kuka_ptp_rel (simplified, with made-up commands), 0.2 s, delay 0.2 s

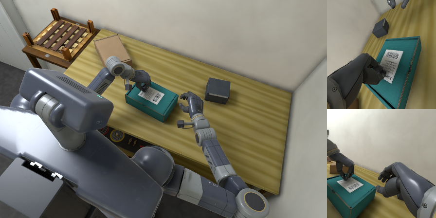R joints 82 89 -113 116 80 7 25, 485 -171 175, 37 61 -70, 81 16 57, 17, tips 15 31 124, 21 63 125, 4 63 125, -13 63 122, -28 65 109. L joints 13 37 -31 96 34 -88 -14, 520 44 88, 4 -4 -100, -70 71 -5, 0, tips 13 -45 123, 21 -50 125, 4 -50 125, -12 -51 122, -28 -53 110. Torso joints 545. Base. Camera -114 -290 1053, 50 17 -85, 42 -91 7

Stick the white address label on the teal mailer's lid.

R: PTP_REL {A1 -0.04, A2 -0.05, A3 0.00, A4 -0.05, A5 0.01, A6 -0.03, A7 -0.03}
R: GRIP(17.2)
L: PTP_REL {A1 -2.54, A2 0.89, A3 -0.63, A4 -0.53, A5 -1.21, A6 0.49, A7 2.67}
